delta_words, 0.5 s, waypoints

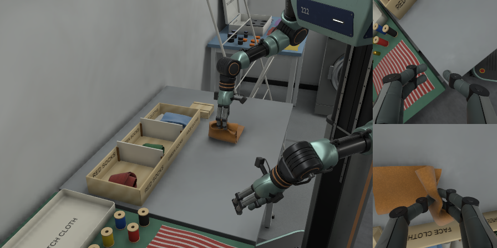R 138 720 1248, -6 98 -16, -34 -17 -92, 1, tips 0 -8 143, 12 9 145, -12 9 146. L 156 695 752, -46 85 26, 84 33 42, 29, tips 0 24 145, 12 -22 147, -12 -23 147. Base. Camera 800, -1 50 87, 100 1 0

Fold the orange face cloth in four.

R right 8 up 4 away 23 tipnear 7 tipleft 3 close 1t500510495i500491496m500490496 L away 1 open 1t500499500i500501500m500500500 B500500500
